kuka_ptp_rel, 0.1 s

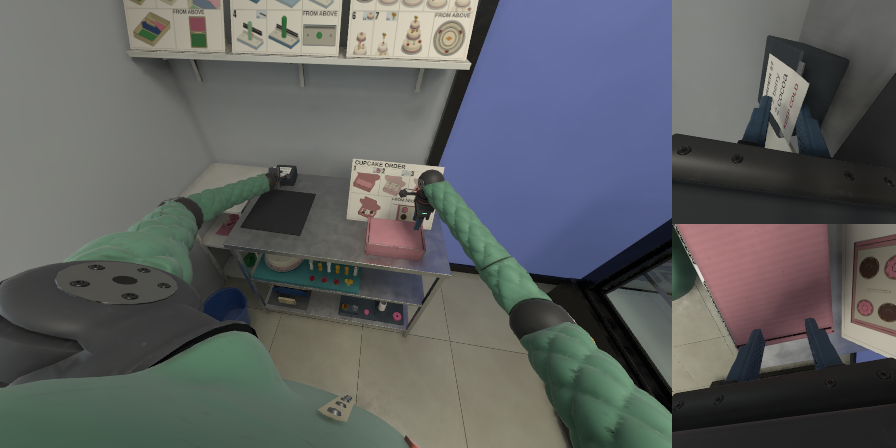R joints 53 5 -55 67 44 -97 -64, 887 87 146, 0 0 -100, 94 35 0, 47. L joints 40 54 -53 49 -1 -12 -11, 937 867 90, 83 36 -42, -39 -17 -91, 28. Torso joints 931. Base. Head 30 46. Camera 139 48 841, 60 34 -72, 50 -87 0

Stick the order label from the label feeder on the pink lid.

R: PTP_REL {A1 0.05, A2 0.01, A3 0.04, A4 -0.12, A5 0.01, A6 0.03, A7 -0.11}
L: PTP_REL {A1 -0.18, A2 0.14, A3 0.13, A4 0.32, A5 -0.06, A6 -0.14, A7 0.08}
L: GRIP(0.2)
